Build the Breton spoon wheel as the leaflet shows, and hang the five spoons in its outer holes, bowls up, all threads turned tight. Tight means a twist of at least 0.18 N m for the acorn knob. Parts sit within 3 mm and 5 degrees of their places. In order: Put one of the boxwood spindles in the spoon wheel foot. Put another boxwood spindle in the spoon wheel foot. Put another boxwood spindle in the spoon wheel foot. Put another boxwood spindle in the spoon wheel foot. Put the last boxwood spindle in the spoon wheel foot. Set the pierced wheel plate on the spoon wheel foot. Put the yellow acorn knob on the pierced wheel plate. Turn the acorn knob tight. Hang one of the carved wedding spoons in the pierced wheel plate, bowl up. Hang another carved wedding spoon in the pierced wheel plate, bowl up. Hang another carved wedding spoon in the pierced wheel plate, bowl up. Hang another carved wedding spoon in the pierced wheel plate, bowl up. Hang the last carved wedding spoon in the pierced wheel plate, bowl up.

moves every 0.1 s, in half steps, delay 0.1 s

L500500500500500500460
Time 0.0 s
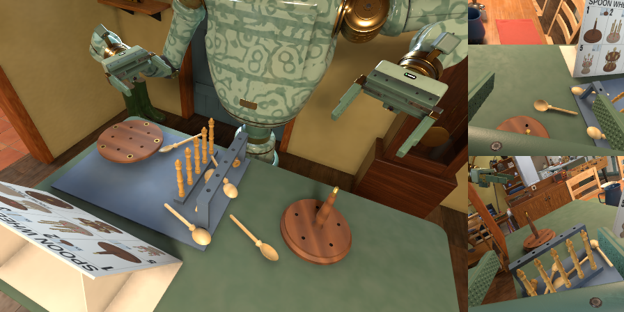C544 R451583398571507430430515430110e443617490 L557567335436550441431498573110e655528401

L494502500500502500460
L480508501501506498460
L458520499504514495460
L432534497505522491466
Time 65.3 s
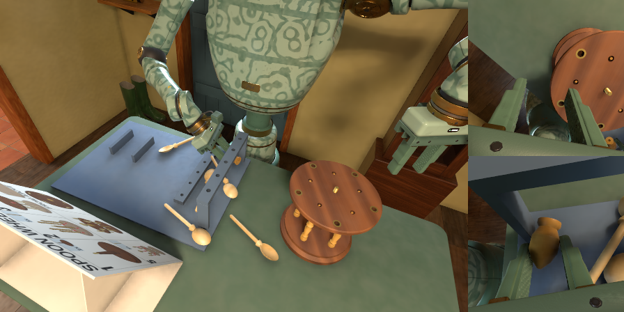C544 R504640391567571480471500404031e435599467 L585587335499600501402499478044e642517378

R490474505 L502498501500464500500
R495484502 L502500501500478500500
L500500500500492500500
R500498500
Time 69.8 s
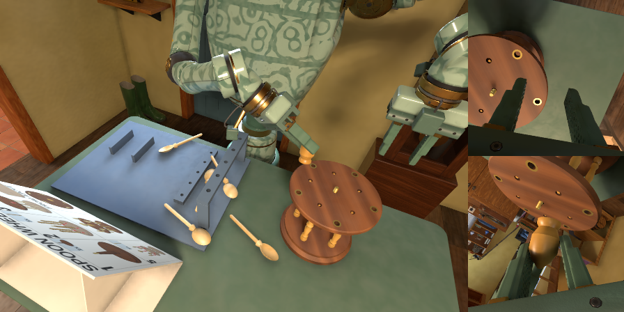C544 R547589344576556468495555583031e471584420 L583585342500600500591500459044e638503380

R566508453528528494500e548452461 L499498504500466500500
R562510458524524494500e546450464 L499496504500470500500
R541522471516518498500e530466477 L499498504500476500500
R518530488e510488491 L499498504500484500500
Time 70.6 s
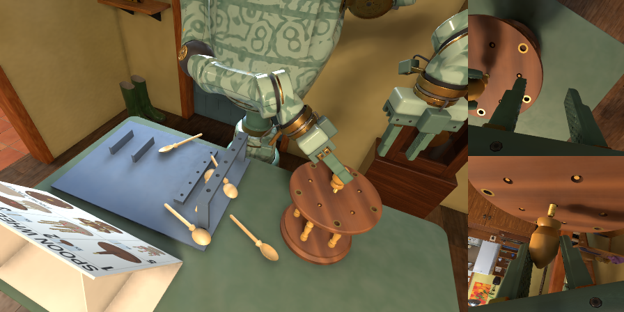C544 R560595335573559465512539591031e480575413 L583585342500600500599500483044e637500380

hold
R502500501501500498500
R502502501e498498499
R504506500501500498500e494496498
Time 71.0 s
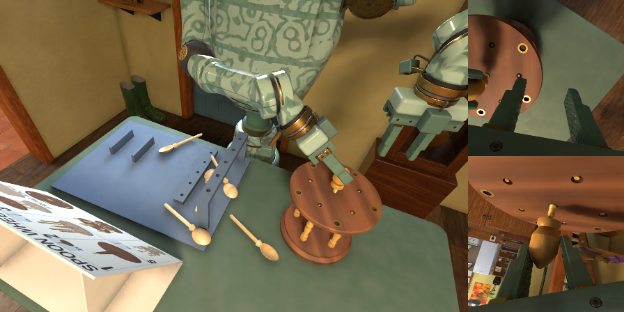C544 R560595335573559465512538592031e480574413 L583585342500600500599500483044e637500380

R503508499501500498500e494496498
R502508501e496498499
R500508500e494496500
R499510502e494498500
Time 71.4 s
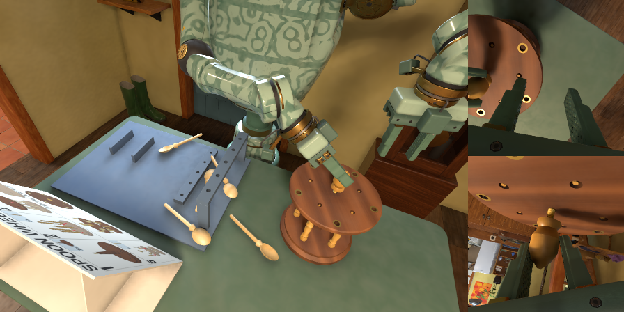C544 R561597334574558466513538592031e479573412 L583585342500600500599500483044e637500380

R499514502e496500500 L500500500
Re497500501
R500504500
hold
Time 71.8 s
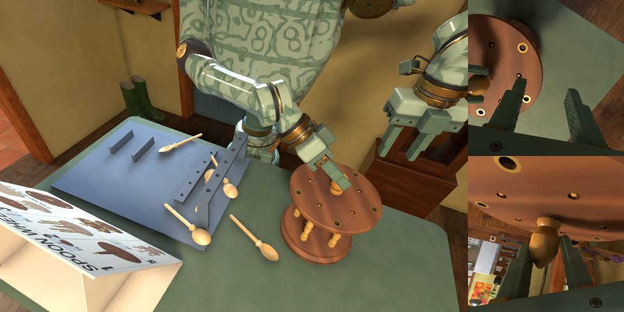C544 R560599334574558466513538592031e478573412 L583585342500600500599500483044e637500380

hold
hold
R501500503500500500513
hold
hold
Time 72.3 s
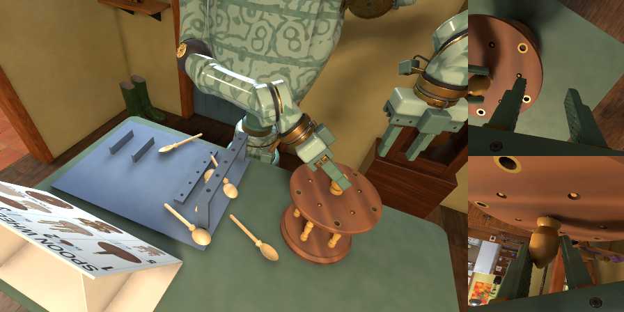C544 R561599334573558466513538592044e478574412 L583585342500600500599500483044e637500380

hold
R497498501
R490490505
R477482510 L499498502498498499500
R463474518497498501500 L496500500498494499500
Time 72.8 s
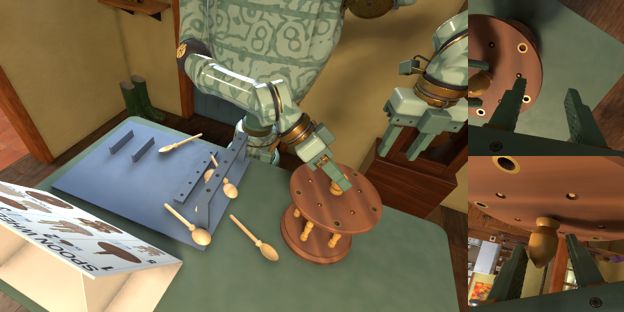C544 R558597335573558465513538592044e475574412 L583585342500600499599500484044e637500380

R452474520494494504500 L490502498500490500500
R450484517488486508500 L481504495500482500500
R453496512480480514500 L471504491500472500500
R456504509476478517500 L468506490499466502500
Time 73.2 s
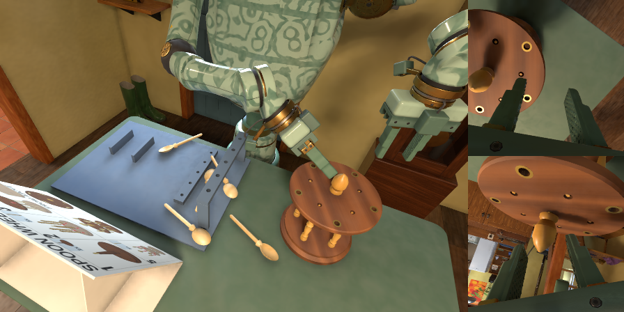C544 R550594338573559466505544589044e465574413 L580586342501600499600499493044e632497377

R456508509476476518500 L465508491499464502500
R458510509476476518500 L465508491499464502500e460490476
R458510509476476517500 L463506490499464502500
R457510507476476517500 L464506488499464502500
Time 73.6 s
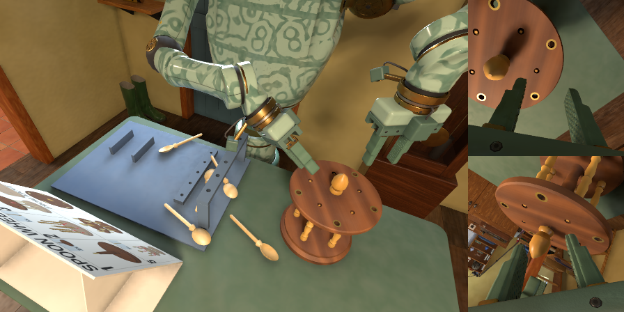C544 R540595340570563467484559579044e456573414 L572588339500600500598500520044e623494372

R457508507476476518500 L463506490498464499500
R457508507476476518500 L465506491498464499500e462496481
R456508509476476518500 L465508491499464502500e476510480
R457510507476476518500 L469514490499468502500e482518480
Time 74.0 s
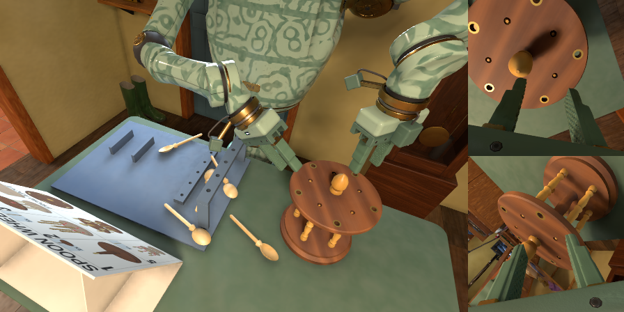C544 R531597341568566467463569562044e448571416 L565589337501600500589499545044e614493368

R455510504476476518500 L473518492499472502500e484520481
R450512502476476517500 L479526494499478502500e488526480
R448512501476474517500 L484532496499484502500e495532481
R448514501476474517500 L490536498500490500500e494528483
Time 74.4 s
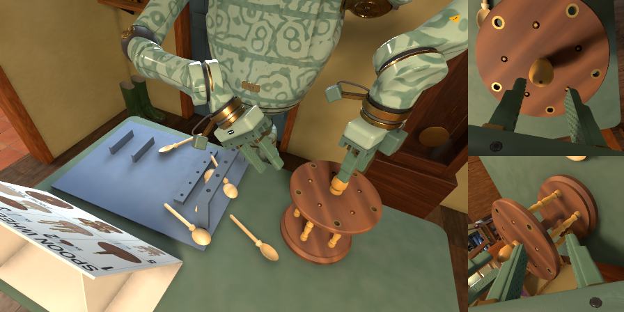C544 R521600342565569467444572541044e441569418 L559594336500600500579500561044e611498363

R447514499476476518500 L494536500500494500500e489522485
R444514495476476518500 L496528500498496499500
R444514495476476517500 L497518501
R444514495476476517500
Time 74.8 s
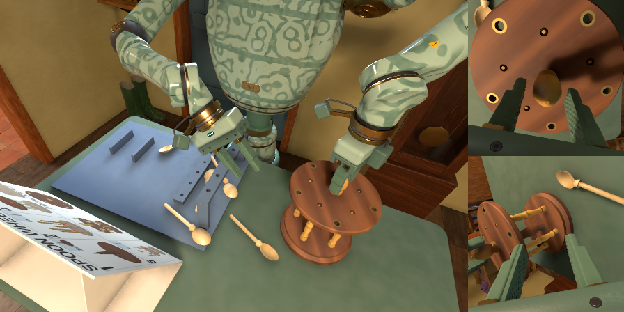C544 R510603341562571466430569517044e434567420 L558601335501600499576500565044e609501361

R441516496476476518500 L502502501
R442516495476476518500
R444514495476476517500
R442514495476476518500
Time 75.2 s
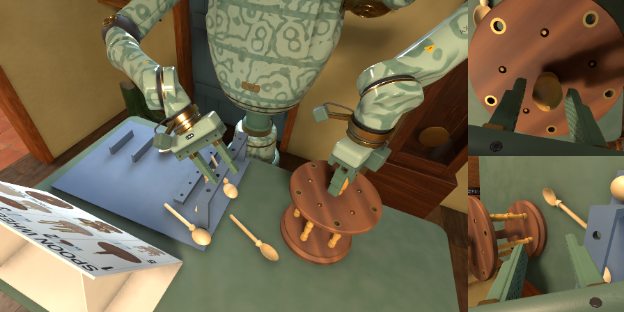C544 R498606340558572464421560492044e429566424 L558602335501600499576500565044e609501361

R443516497476474518500
R448520497476474518500
R449526497476476517500
R454532502476476517500
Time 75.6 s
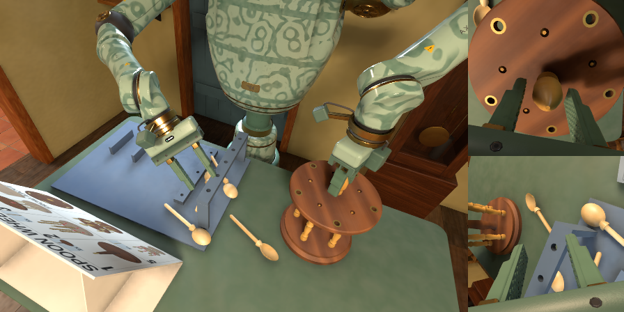C544 R486610339556573461417546467044e425565427 L558602335501600499576500565044e609501361

R457538505476474517500
R462542504476474517500
R466548506475476516500
R469554509475476516500
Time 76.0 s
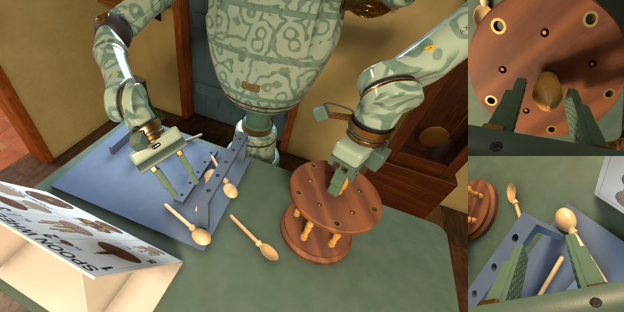C544 R477618340554573458421528446044e423568431 L558602335501600499576500565044e609501361

R472556511476474517500
R473554509476476517500
R477550508479478515500
R482538508483482511500
